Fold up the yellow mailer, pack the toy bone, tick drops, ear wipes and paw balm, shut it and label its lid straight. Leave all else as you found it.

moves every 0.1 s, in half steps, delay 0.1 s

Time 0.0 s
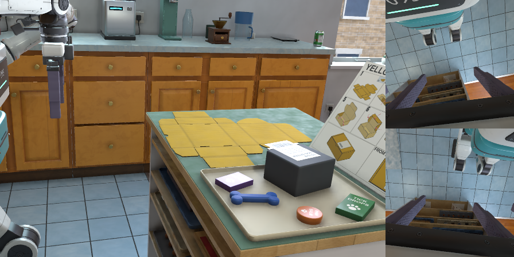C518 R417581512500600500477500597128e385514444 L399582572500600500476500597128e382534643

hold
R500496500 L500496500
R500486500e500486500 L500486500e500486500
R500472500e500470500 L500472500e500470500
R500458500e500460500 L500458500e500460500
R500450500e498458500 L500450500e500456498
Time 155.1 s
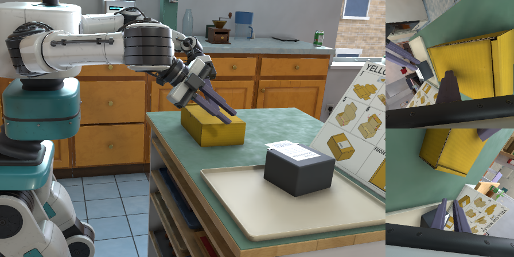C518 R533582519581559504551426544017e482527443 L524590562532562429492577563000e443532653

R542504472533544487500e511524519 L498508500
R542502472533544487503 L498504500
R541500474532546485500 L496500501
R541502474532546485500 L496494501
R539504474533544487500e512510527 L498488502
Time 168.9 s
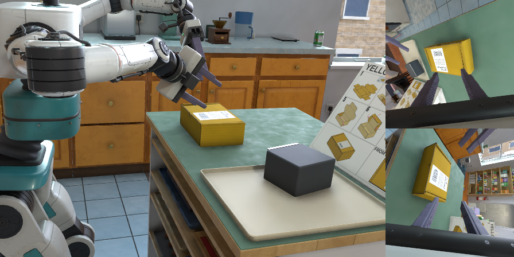C518 R517567526554547570552416516060e450532411 L510567591530578445485561578060e426515662

R503496492 L486494514500502502500
L500502500
hold
hold
hold
R500498500
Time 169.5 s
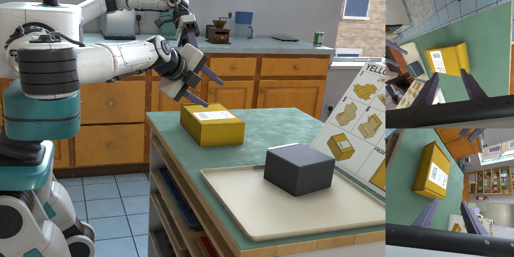C518 R518566524554547570552416516060e447533410 L507565595529578444485561578060e420516665

R498498502
hold
hold
hold
hold
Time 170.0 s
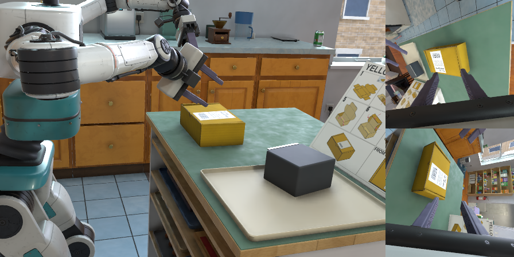C518 R517566524554547569552416516060e448533410 L507565595529578444485561578060e420516665

hold
hold
hold
hold
hold
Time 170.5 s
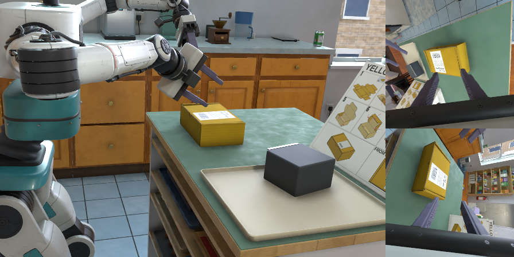C518 R517566524554547569552416516060e448533410 L507565595529578444485561578060e420516665

done
